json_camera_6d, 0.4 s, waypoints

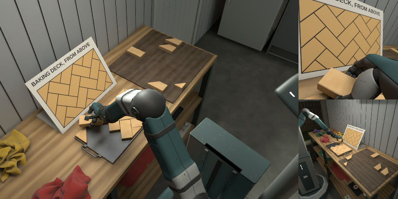R -280 94 1286, -46 61 65, -17 -77 61, 47, tips 15 14 124, 21 77 125, 4 77 125. Base. Camera 1114, 3 -65 -76
{"arm": {"position": [-0.280, 0.094, 1.286], "rotation": [-0.871, -0.174, -0.459, -0.167, -0.774, 0.610], "gripper": 0.047, "thumb": [0.015, 0.014, 0.124], "index": [0.021, 0.077, 0.125], "middle": [0.004, 0.077, 0.125]}, "base": [0.000, 0.000, 0.000]}

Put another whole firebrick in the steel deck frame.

{"arm": {"position": [-0.252, 0.117, 1.268], "rotation": [-0.873, -0.159, -0.460, -0.176, -0.778, 0.603], "gripper": 0.033, "thumb": [0.018, 0.039, 0.119], "index": [0.020, 0.061, 0.122], "middle": [0.004, 0.068, 0.123]}, "base": [0.000, 0.000, 0.001]}
